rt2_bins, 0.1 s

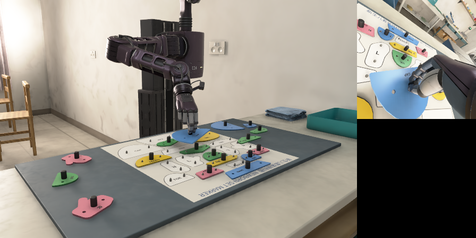R 402 -475 79, 1 1 -100, 76 -66 0, 6, tips 13 28 105, 20 44 105, 5 49 106, -8 34 51, -18 34 46. Base. Camera 923 -1258 333, -57 79 -23, 81 59 0

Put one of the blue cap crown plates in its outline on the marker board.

0 113 115 128 127 129 114 255 128 128 128 128 128 128 128 128 128 128 128 128 128 128 128 128 128 128
